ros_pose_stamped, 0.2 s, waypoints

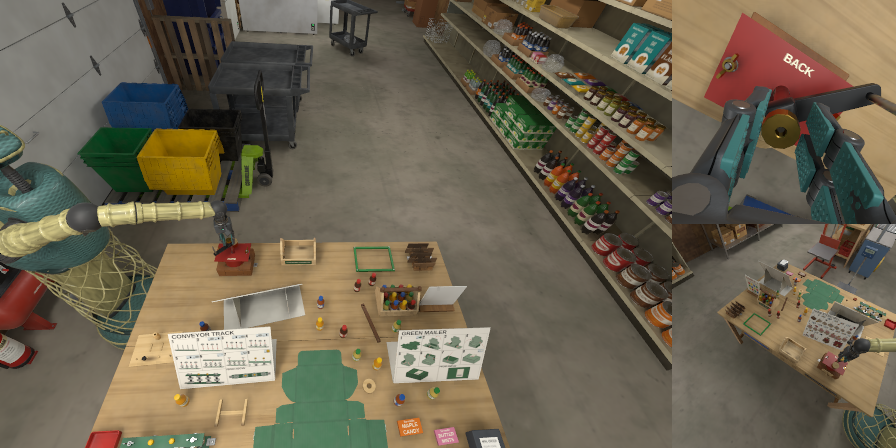R 890 141 257, 0 -1 -100, -88 -48 0, 34. Base. Camera 1578 -709 1518, -9 66 -75, 98 20 6
pose: {position: {x: 0.8901, y: 0.1411, z: 0.2570}, orientation: {x: 0.861, y: -0.509, z: 0.002, w: 0.004}}
gripper: {position: 0.0344}
base: {forward: 0.0000, left: 0.0000, turn_left: 0.000}

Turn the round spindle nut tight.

pose: {position: {x: 0.9065, y: 0.1197, z: 0.2565}, orientation: {x: 0.860, y: -0.510, z: 0.000, w: 0.003}}
gripper: {position: 0.0341}
base: {forward: -0.0001, left: 0.0000, turn_left: 0.001}
